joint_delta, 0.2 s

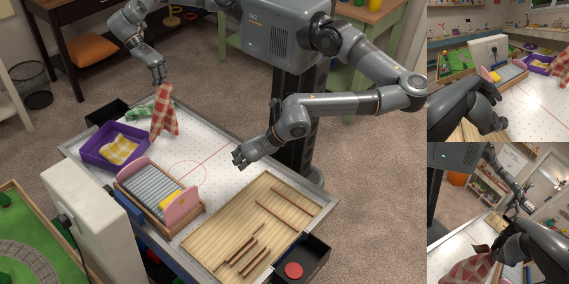R joints 45 83 -30 115 130 -76 -55, 472 -200 293, -2 10 -99, -11 99 10, 0, tips 16 37 125, 24 53 125, 6 53 127, -13 48 121. L joints 6 80 -15 131 84 -49 37, 478 201 197, -21 -45 -87, -96 28 9, 35, tips 17 -21 124, 26 -73 125, 6 -72 125, -15 -73 121. Torso joints 630. Base. Camera 1137 750 1070, -50 -52 -69, -70 72 -4

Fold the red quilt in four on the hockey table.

R500512512513507526533501t503529488i499486494m500488494r499500500 L452488545496560536470501t500500500i500500500m500500500r500500500 B500500500
